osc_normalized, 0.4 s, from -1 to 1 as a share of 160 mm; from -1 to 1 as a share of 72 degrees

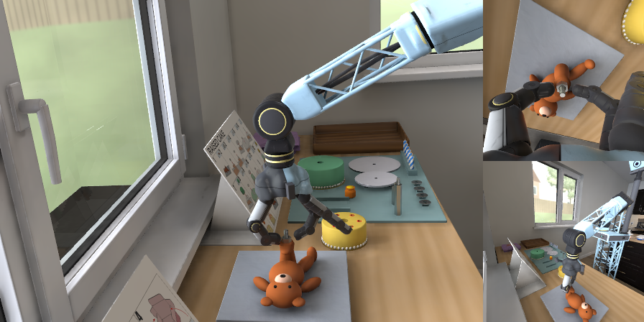R 696 554 882, -2 -2 -100, -72 -69 3, 29, tips 0 -27 158, 30 121 160, 0 25 160, -30 125 157. Camera 235 1447 1398, 51 -81 -31, -86 -51 -9

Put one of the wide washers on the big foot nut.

[-0.045, -0.171, 0.236, 0.001, 0.000, -0.010, 0.61, 0.000, 0.000, 0.000, 0.000, -0.006, 0.003, 0.000, 0.000, 0.000, 0.000, 0.000, 0.000]
